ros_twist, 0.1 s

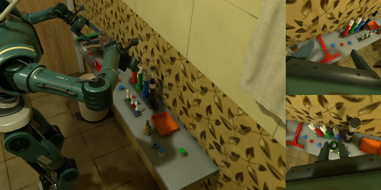R 514 -171 232, 56 26 -79, 41 -91 -1, 26. L 460 192 226, 62 -45 -64, -59 -80 -1, 110. Camera 48 -1097 1003, 36 65 -67, 88 -48 0

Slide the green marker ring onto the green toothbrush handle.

right_twist: {linear: {x: 0.145, y: 0.158, z: -0.026}, angular: {x: 0.00, y: 0.00, z: 0.25}}
right_gripper: {position: 0.000}
left_twist: {linear: {x: 0.000, y: 0.000, z: 0.000}, angular: {x: 0.00, y: 0.00, z: 0.00}}
left_gripper: {position: 0.110}
